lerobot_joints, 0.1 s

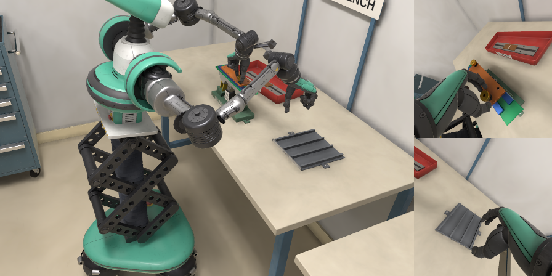R joints 92 88 -65 109 82 -74 22, 491 -410 1074, 1 0 -100, 100 -1 1, 65, tips 15 6 125, 24 86 126, 6 87 125, -10 40 66, -21 39 59. L joints 123 -12 -103 69 101 -115 148, 450 -84 1045, 1 0 -100, -27 -96 0, 33, tips 15 -23 124, 24 -71 126, 6 -71 126, -10 -40 66, -22 -39 60. Torso joints 233. Base. Camera -279 -1309 1750, 35 73 -58, 91 -41 2
{"right_j1.pos": 92.4, "right_j2.pos": 88.2, "right_j3.pos": -64.6, "right_j4.pos": 109.2, "right_j5.pos": 82.3, "right_j6.pos": -74.1, "right_j7.pos": 22.3, "right_grip.pos": 68, "right_thumb_x.pos": 15.5, "right_thumb_y.pos": 6.4, "right_thumb_z.pos": 124.5, "right_index_x.pos": 23.7, "right_index_y.pos": 86.2, "right_index_z.pos": 125.6, "right_middle_x.pos": 6.3, "right_middle_y.pos": 86.7, "right_middle_z.pos": 125.4, "right_ring_x.pos": -9.7, "right_ring_y.pos": 40.1, "right_ring_z.pos": 66.3, "right_little_x.pos": -21.4, "right_little_y.pos": 39.4, "right_little_z.pos": 59.1, "left_j1.pos": 123.3, "left_j2.pos": -12.0, "left_j3.pos": -102.7, "left_j4.pos": 69.3, "left_j5.pos": 100.6, "left_j6.pos": -115.3, "left_j7.pos": 147.9, "left_grip.pos": 34, "left_thumb_x.pos": 15.0, "left_thumb_y.pos": -22.9, "left_thumb_z.pos": 124.2, "left_index_x.pos": 24.2, "left_index_y.pos": -70.7, "left_index_z.pos": 125.7, "left_middle_x.pos": 6.0, "left_middle_y.pos": -71.2, "left_middle_z.pos": 125.6, "left_ring_x.pos": -9.9, "left_ring_y.pos": -40.0, "left_ring_z.pos": 65.8, "left_little_x.pos": -21.6, "left_little_y.pos": -39.1, "left_little_z.pos": 59.5, "t1.pos": 232.9, "forward.pos": 0.0, "left.pos": 0.0, "turn_left.pos": 0.0}

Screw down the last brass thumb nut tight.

{"right_j1.pos": 92.5, "right_j2.pos": 88.0, "right_j3.pos": -64.5, "right_j4.pos": 109.1, "right_j5.pos": 82.3, "right_j6.pos": -74.3, "right_j7.pos": 22.3, "right_grip.pos": 68, "right_thumb_x.pos": 15.5, "right_thumb_y.pos": 5.8, "right_thumb_z.pos": 124.5, "right_index_x.pos": 23.7, "right_index_y.pos": 86.4, "right_index_z.pos": 125.6, "right_middle_x.pos": 6.3, "right_middle_y.pos": 86.8, "right_middle_z.pos": 125.4, "right_ring_x.pos": -9.7, "right_ring_y.pos": 40.1, "right_ring_z.pos": 66.4, "right_little_x.pos": -21.4, "right_little_y.pos": 39.5, "right_little_z.pos": 58.4, "left_j1.pos": 125.5, "left_j2.pos": -15.0, "left_j3.pos": -106.9, "left_j4.pos": 63.9, "left_j5.pos": 108.0, "left_j6.pos": -115.5, "left_j7.pos": 152.3, "left_grip.pos": 34, "left_thumb_x.pos": 15.2, "left_thumb_y.pos": -22.7, "left_thumb_z.pos": 124.2, "left_index_x.pos": 24.2, "left_index_y.pos": -71.4, "left_index_z.pos": 125.7, "left_middle_x.pos": 6.0, "left_middle_y.pos": -71.2, "left_middle_z.pos": 125.6, "left_ring_x.pos": -10.0, "left_ring_y.pos": -39.9, "left_ring_z.pos": 65.8, "left_little_x.pos": -21.1, "left_little_y.pos": -39.2, "left_little_z.pos": 58.9, "t1.pos": 232.1, "forward.pos": 0.1, "left.pos": 0.0, "turn_left.pos": 0.0}
